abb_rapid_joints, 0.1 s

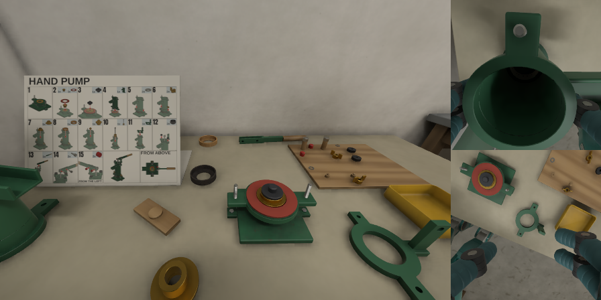R joints 110 76 -76 102 -67 98 -67, 433 -247 389, 0 1 -100, 49 -87 0, 58, tips 0 -38 145, 12 37 147, -12 37 147. L joints 72 95 -74 112 -85 74 -56, 386 416 175, 0 2 -100, 1 -100 -2, 81, tips 0 46 145, 12 -52 147, -12 -52 146. Torso joints 481. Base. Head 0 30. Camera 199 0 310, 87 0 -50, 0 -100 0
T_ROB_R: MoveAbsJ [109.7,75.7,-75.9,101.6,-67.4,98.4,-67.5], vmax, fine, tool0;
T_ROB_R: g_MoveTo 58.1;
T_ROB_R: Set_thumb [0.0,-38.3,145.4];
T_ROB_R: Set_index [11.5,37.0,146.7];
T_ROB_R: Set_middle [-11.5,36.8,146.5];
T_ROB_L: MoveAbsJ [72.2,95.2,-74.4,111.6,-85.3,74.0,-56.0], vmax, fine, tool0;
T_ROB_L: g_MoveTo 81.2;
T_ROB_L: Set_thumb [0.0,46.2,145.3];
T_ROB_L: Set_index [11.5,-52.1,146.5];
T_ROB_L: Set_middle [-11.5,-52.2,146.5];
Set_torso [480.6];
Set_base [0.0,0.0,0.0];
Set_head [-0.1,30.1];

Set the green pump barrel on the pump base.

T_ROB_R: MoveAbsJ [109.5,77.5,-75.5,103.8,-66.9,98.4,-67.1], vmax, fine, tool0;
T_ROB_R: g_MoveTo 58.4;
T_ROB_R: Set_thumb [0.0,-38.6,145.4];
T_ROB_R: Set_index [11.5,37.3,146.7];
T_ROB_R: Set_middle [-11.5,37.1,146.5];
T_ROB_L: MoveAbsJ [72.5,95.5,-74.1,111.8,-84.7,74.3,-56.1], vmax, fine, tool0;
T_ROB_L: g_MoveTo 66.0;
T_ROB_L: Set_thumb [0.0,14.4,139.4];
T_ROB_L: Set_index [11.5,-22.0,144.5];
T_ROB_L: Set_middle [-11.5,-22.1,144.5];
